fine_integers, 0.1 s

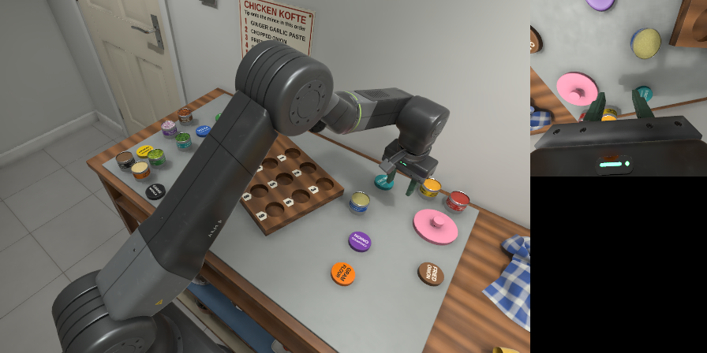R 729 -226 112, 17 -3 -99, 19 98 0, 47. Base. Camera 79 -293 701, 55 44 -71, 63 -78 0
72895,-22643,11167,2894,29550,-246,4748,0,0,0

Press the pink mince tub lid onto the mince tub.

73539,-28052,10539,3513,29487,-338,4748,8,-9,-1
